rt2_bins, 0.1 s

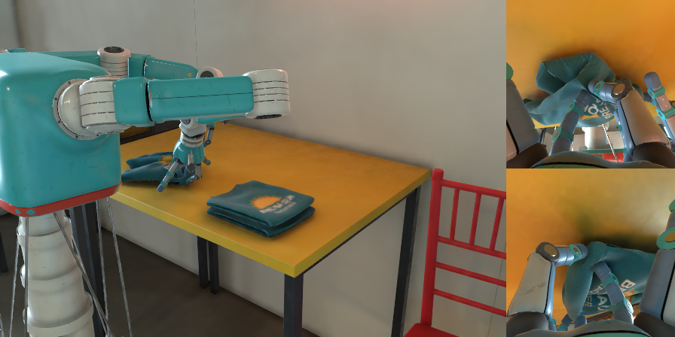R 353 -122 22, 6 36 -93, -14 93 35, 15, tips 0 -14 122, 94 0 111, 0 14 121, -92 0 112. L 455 -44 58, -32 2 -95, 55 -81 -20, 1, tips 0 6 123, 94 0 109, 0 -8 121, -52 0 124. Base. Camera -440 -1147 534, 67 65 -36, 69 -72 -1

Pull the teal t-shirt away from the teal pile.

0 127 129 127 128 128 128 215 128 128 128 129 128 127 128 129 128 128 128 128 128 128 128 128 128 128 255 128 128 128 128 128 128 128 128 128 128 128 128 128 128 128
